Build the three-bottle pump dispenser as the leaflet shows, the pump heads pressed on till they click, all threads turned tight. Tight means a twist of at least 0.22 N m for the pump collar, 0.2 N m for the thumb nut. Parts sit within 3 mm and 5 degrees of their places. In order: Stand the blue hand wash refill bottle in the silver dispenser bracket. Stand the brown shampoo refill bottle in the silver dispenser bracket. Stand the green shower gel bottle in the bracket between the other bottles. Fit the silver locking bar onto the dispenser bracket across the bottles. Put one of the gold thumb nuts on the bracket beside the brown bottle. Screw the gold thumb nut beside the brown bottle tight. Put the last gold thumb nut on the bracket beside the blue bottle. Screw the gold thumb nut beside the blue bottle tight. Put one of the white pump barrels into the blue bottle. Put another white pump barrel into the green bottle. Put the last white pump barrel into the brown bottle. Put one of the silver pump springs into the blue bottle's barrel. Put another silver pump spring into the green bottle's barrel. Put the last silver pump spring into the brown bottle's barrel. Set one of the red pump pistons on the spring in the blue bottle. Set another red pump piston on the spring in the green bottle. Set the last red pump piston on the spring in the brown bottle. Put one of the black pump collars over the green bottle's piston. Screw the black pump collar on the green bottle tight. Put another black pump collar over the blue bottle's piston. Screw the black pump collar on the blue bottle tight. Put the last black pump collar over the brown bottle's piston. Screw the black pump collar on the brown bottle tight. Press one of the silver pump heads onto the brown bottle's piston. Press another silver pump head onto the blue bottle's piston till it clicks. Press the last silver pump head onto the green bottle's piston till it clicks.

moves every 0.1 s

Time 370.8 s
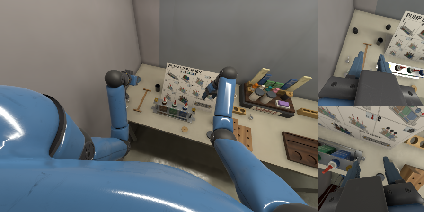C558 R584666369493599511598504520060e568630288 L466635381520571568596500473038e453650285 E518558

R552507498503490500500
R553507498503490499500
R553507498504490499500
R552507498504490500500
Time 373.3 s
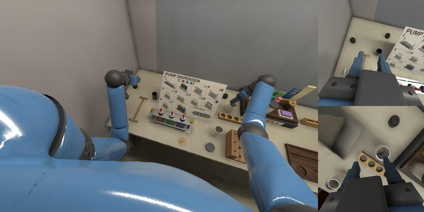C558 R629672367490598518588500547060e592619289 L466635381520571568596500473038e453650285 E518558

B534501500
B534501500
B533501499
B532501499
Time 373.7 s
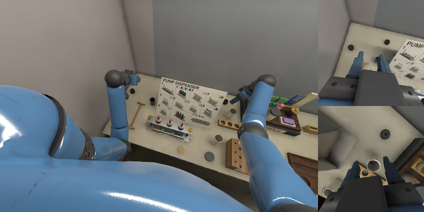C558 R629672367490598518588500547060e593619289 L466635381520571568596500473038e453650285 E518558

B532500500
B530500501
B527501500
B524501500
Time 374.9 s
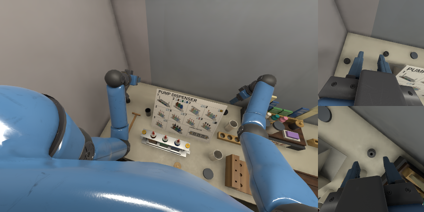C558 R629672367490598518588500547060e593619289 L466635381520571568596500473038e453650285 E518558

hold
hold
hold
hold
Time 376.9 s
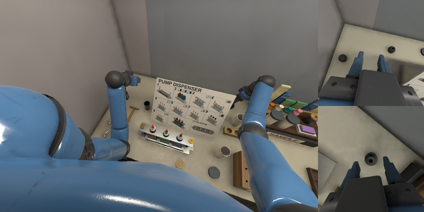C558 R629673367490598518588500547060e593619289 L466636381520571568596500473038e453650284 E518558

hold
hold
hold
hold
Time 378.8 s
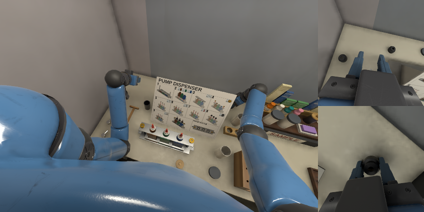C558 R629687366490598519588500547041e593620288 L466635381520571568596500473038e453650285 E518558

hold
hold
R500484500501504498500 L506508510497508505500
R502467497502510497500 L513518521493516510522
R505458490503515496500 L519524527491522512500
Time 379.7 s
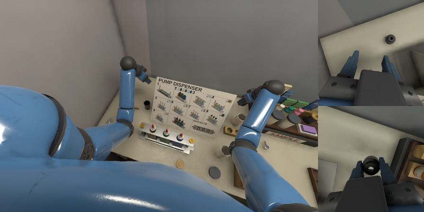C558 R634660355510595531599487509041e586634275 L482653398529588538564512424060e457641307 E518558

R517464451511525497500 L546535510491537506500
R518467448512524497500 L546533504492535504500
R518470447513524497500 L543528499494533501500
R517471446514523498500 L535521496495526499500
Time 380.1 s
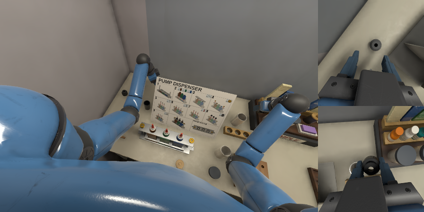C558 R641645332527587541594484470041e583643260 L501668400536593508515503401060e464632319 E518558

R517471446515522498500 L524514495497518499500
R517474447516521499500 L514507496499510499500
R516479450516519500500 L505502499500504499500
R513489461513515500500
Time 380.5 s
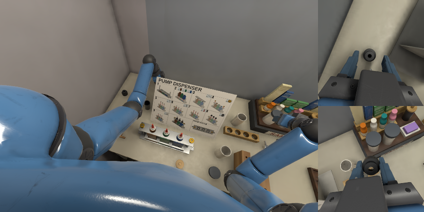C558 R648634310543576550580494440041e579648247 L508672399538593499496500400060e467628323 E518558

R509500474509510499500
R504504487505506500500
R501502496
R501500499
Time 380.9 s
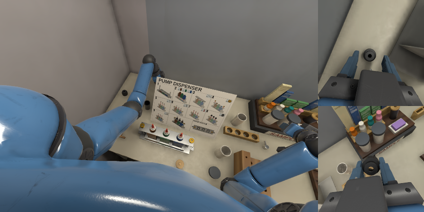C558 R650634303548571552573500432041e575650242 L508672399538593499496500400060e467628323 E518558

hold
hold
hold
hold
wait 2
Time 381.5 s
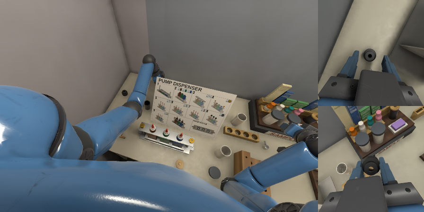C558 R650635302548571551573500432041e575650242 L508672399538593499497500400060e467628323 E518558

R500500500 L500511500
L500522501500500501500
L500525500
L500522500500500500500
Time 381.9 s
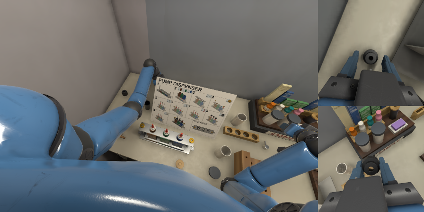C558 R650635302548571551573500432041e575650242 L508680399537593499496500400060e467628322 E518558

L500520499
L500515500500500500476
L500508500
L500503500
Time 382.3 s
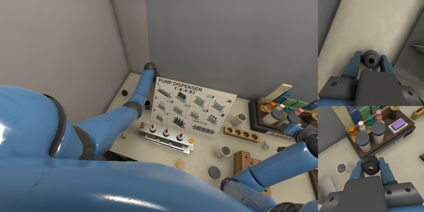C558 R650635302548571551573500432041e575650242 L508686399537593499496500400043e467628323 E518558

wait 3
L500500500500500500493
hold
hold
L499486502501500500500
L497470504502500499500
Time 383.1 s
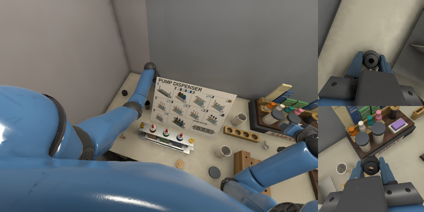C558 R650635302548571551573500432041e575650242 L508686399537593499496500400041e467628322 E518558

L496456507504500498500
L496450507505500498500
L498447504506500498500
L502447500506500497500
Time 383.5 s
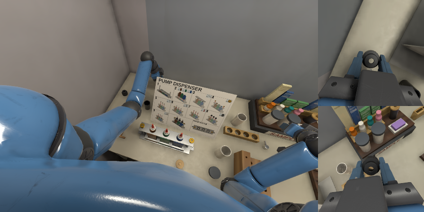C558 R650635302548571551573500432041e575650242 L507663402540592507497509400041e466628323 E518558

L505447499506500497500
L506448499506500498500
L504450499505500498500
L503454499505500498500
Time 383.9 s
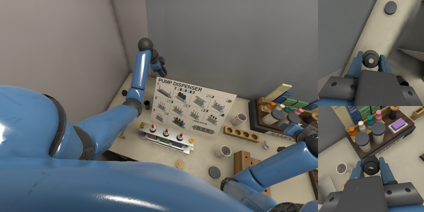C558 R650635302548571551573500432041e575650242 L509640402543589515498518402041e467626325 E518558

L501465498504500498500
L499477497502500499500
L499488498501501499500
hold
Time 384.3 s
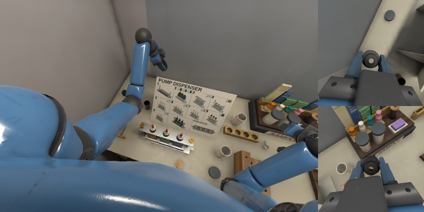C558 R650635302548571551573500432041e575650242 L509629401545587519498522402041e468624327 E518558

L500501500500500500500
hold
L500500499
R500497500 L500497499
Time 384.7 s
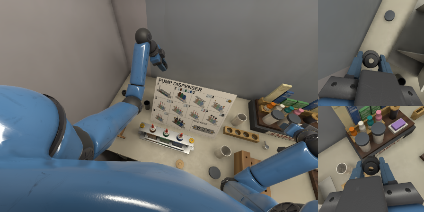C558 R650635302548571551573500432041e575650242 L509629401545587519498522402041e468624327 E518558

R500492500e499493499 L500492500e500492500
R500486500e498486499 L500486500e500485500
R499481499e498481499 L499481500e500481499
R499478499e500480500 L499478499e500479500
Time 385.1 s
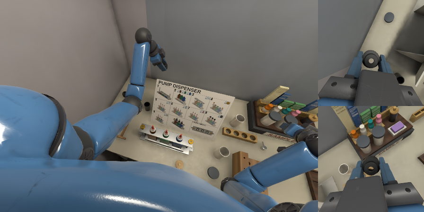C558 R650634302548571551573500432041e575650242 L509629401545588518498522402041e468624327 E518558

R500473500e503478502 L500473499e501477502
R500474500e503478502 L500474500e501477502
R500478500e500480500 L500478500e500479501
R500480500e499480499 L500480500e500480500
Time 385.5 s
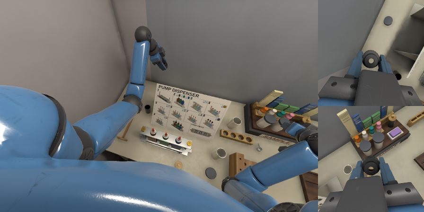C558 R650633303548571551573500432041e576650243 L509627401545588518498522402041e468623327 E518558

R500480500e499480499 L500480500e500480500
R500479499e499480499 L500479500e500480500
R500479499e500480500 L500479500e500480500
R500480500e499480499 L500480500e500480500
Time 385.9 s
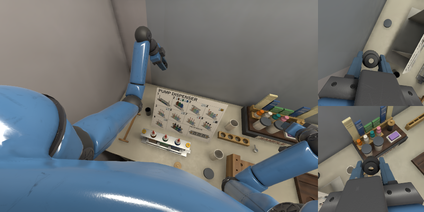C558 R650633302548571551573500432041e577650243 L509627401545587519498522402041e468623328 E518558

R500480500e499480499 L500480500e500480500
R500479500e499480499 L500479499e500480500
R500478500e500479500 L500478499e500479500
R500479500e499479499 L500479500e500479500
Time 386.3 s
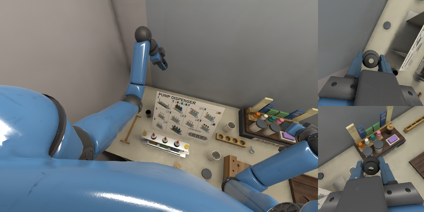C558 R650633302548571551573500432041e577650243 L509627401545587519498522402041e468623327 E518558

R500478499e499479499 L500478500e500479500
R500479499e499479499 L499479500e500479500
R500479500e499480499 L499479500e500480500
R499480500e499480499 L500480500e500480500
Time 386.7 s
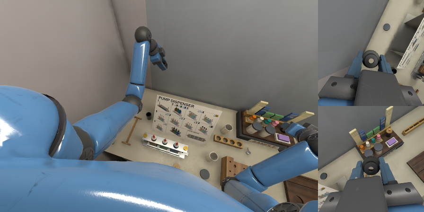C558 R650633302548571551573500432041e576650242 L509627401545587519498522402041e468623327 E518558

R500482500e497481498 L500482499e500481499
R500487500e495483497 L500487499e500485497
R500493500e497491498 L500493500e500491498
hold
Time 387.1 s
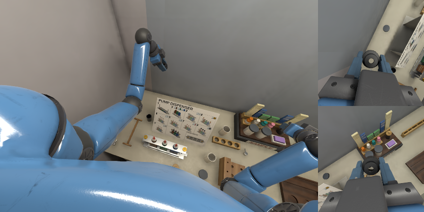C558 R650635303548571552573500432041e575650242 L509629401545587519498522402041e468624327 E518558

R500499500
L500499500
hold
hold
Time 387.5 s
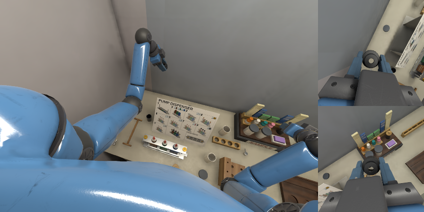C558 R650635302548571551573500432041e575650242 L509629401545588519498522402041e467624327 E518558

L500506487500498500500
L500514474499496500500
L500520464499495499500
L501523459498494499500
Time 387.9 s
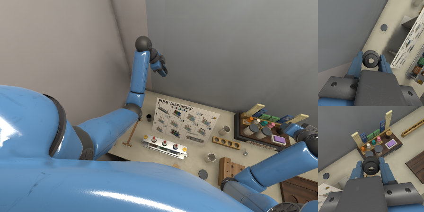C558 R650635302548571551573500432041e575650242 L509635391544587520503521402041e467632318 E518558

L501526456497494500500
L500526456496494500500
L500526456496494500500
L500526457496494500500
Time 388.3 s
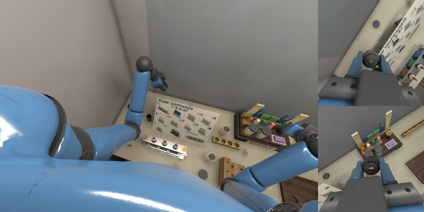C558 R650635303548571551573500432041e575650242 L509646372542588520513517402041e465644300 E518558

L501526456495494501500
L500526456494494501500
L500526456495494501500
L501526456496493501500
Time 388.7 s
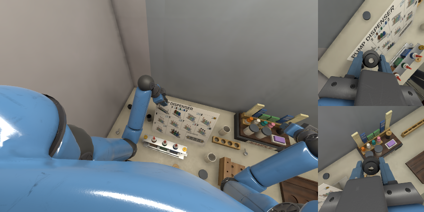C558 R650635303548571551573500432041e575650242 L509658352539590518522510403041e461651281 E518558

L501526456497493500500
L500525457497494500500
L500525457497494500500
L500526456497493500500
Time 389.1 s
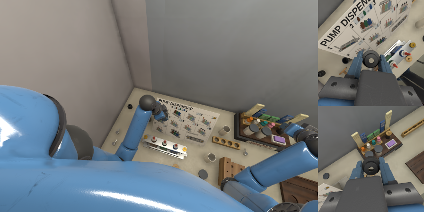C558 R650635303548571551573500432041e575650242 L509669333537591518532506405041e452653262 E518558

L500526456497493500500
L500525457497494500500
L500524459497494500500
L500522463497495500500
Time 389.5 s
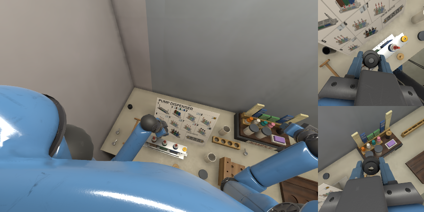C558 R650634303548571551573500432041e575650242 L509681314535592518542502409041e439651246 E518558

L500517472498496500500
L500511481498497500500
L500505491
hold
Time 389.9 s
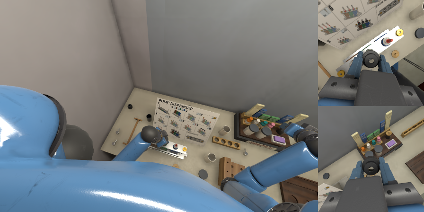C558 R650634303548571551573500432041e576650242 L509686305534593517546500411041e432649243 E518558

L501500500
hold
hold
hold
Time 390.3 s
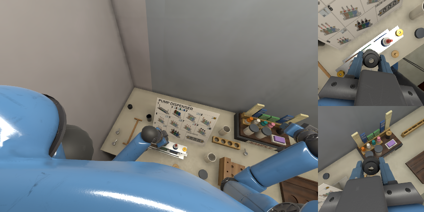C558 R650635303548571551573500432041e575650242 L509686305534593517546500411041e432649243 E518558

L501505500
L501511500
L501516500
L501519500
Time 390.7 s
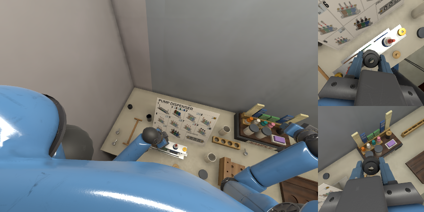C558 R650634303548571551573500432041e575650242 L510692305534593517545500411041e431649243 E518558

L500516500
L499512500
L500511500
L500512499
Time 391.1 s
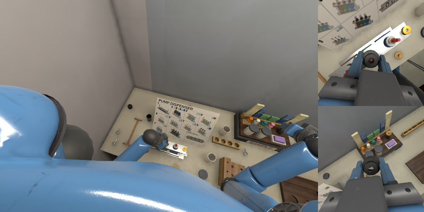C558 R650634303548571551573500432041e575650242 L510698305534593517545500411041e431648242 E518558

L500512499
L500513499
L500513499
L499511500
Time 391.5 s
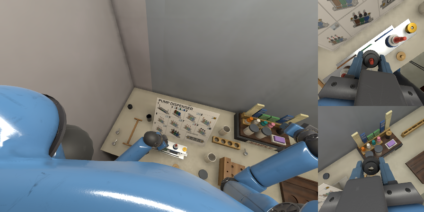C558 R650634303548571551573500432041e575650242 L510703305534593517545500411041e430648242 E518558

L499506500
hold
hold
hold
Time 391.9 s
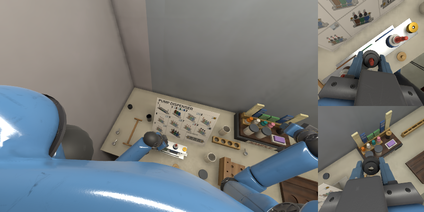C558 R650635303548571552573500432041e575650242 L510704305534592517545500411040e430648242 E518558

hold
hold
L500500500500500500500
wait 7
L500500500500500500511
hold
hold
hold
hold
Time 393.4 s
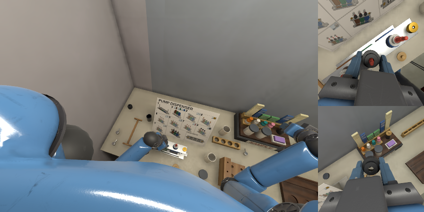C558 R650634303548571551573500432041e575650242 L510704305534592517545500411051e430648242 E518558

hold
L500500500499500502500
L500501500494500511500
L499503499490500519500
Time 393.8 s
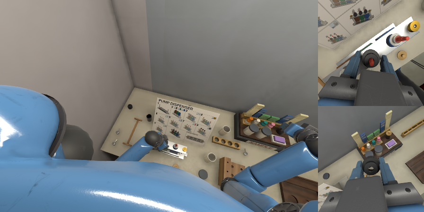C558 R650634303548571552573500432041e576650242 L510704305527595514545500411051e433650246 E518558

L499503500489500522500
L499503500490500521484
L500501500494500513500
hold
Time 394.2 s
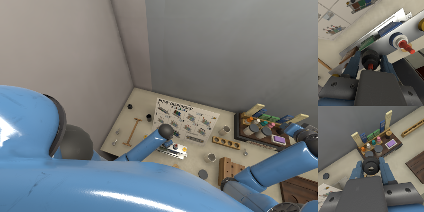C558 R650635302548571551573500432041e575650242 L509706305500600501545501411051e445653256 E518558

hold
hold
hold
hold
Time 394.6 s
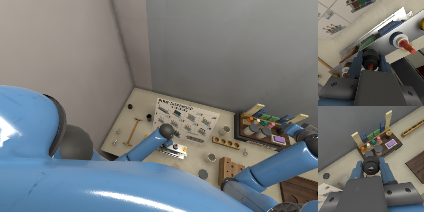C558 R650634303548571552573500432041e576650242 L510706305500600501545501411041e446653257 E518558

L500500500499500500493
L500500500499500500504
hold
hold
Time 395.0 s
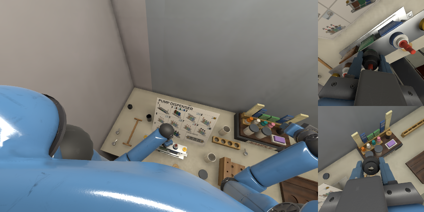C558 R650635302548571551573500432041e575650242 L509706305500600500545500411040e446653257 E518558

hold
hold
L500500499500503500500
L500500499500521500500
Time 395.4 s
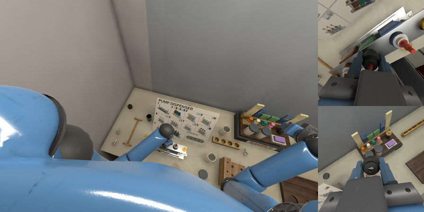C558 R650634303548571551573500432041e575650242 L510706305500600500544500410040e446653257 E518558

L500500500500540500500
L500501500500548500500
L499500500500550500500
L499500499500550500500
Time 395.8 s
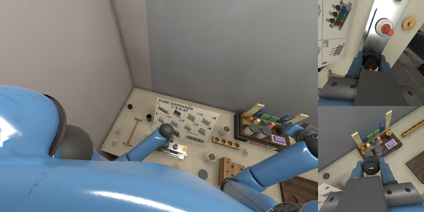C558 R650634303548571551573500432041e575650242 L509706305500600500478500402040e446653257 E518558

L499500499500550500500
L500500500500550501500
L500500500500550501500
L499500500500550500500
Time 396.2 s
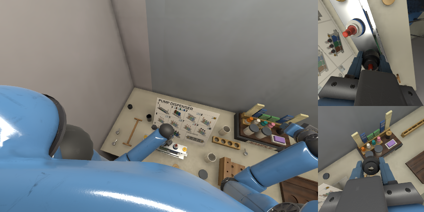C558 R650634303548571551573500432041e575650242 L509706305500600500422500437040e446653257 E518558

L499500499500550500500
L499500500500550501500
L499500500500551501500
L499500500500550501500
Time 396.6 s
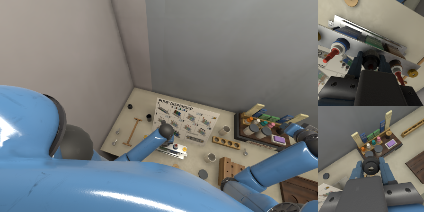C558 R650634303548571551573500432041e575650242 L509706305500600500402500518040e445653256 E518558

L499500500500547501510
L499500500500532501500
L499500500500515500500
L500500500500505500500
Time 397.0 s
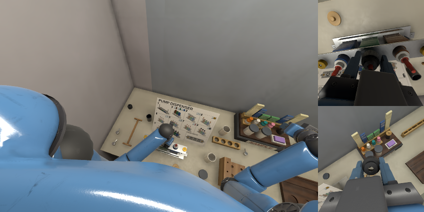C558 R650634303548571551573500432041e575650242 L509706305500600500422500562050e445653256 E518558

hold
hold
hold
hold
hold
